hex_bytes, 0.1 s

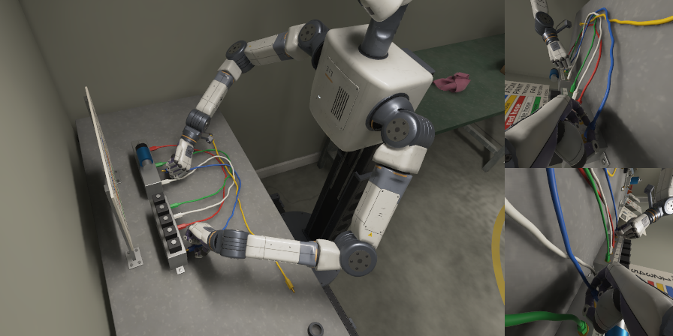R -221 989 788, -76 61 -23, 36 10 -93, 0, tips 17 41 106, 20 50 108, 6 45 62, -10 43 56, -22 42 51. L -96 985 493, -52 83 -18, 33 1 -94, 3, tips 19 -33 107, 18 -58 108, 6 -45 63, -10 -43 56, -22 -43 50. Base. Camera 1026, 7 76 64, 100 -9 0

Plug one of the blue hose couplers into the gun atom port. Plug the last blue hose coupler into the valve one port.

800800800800800800FFF8008008008008008008008008008008008008008008007EC80280E8307F87E3FFF7F47E87F180380D7F48008008008008008007FB80D80F800800800
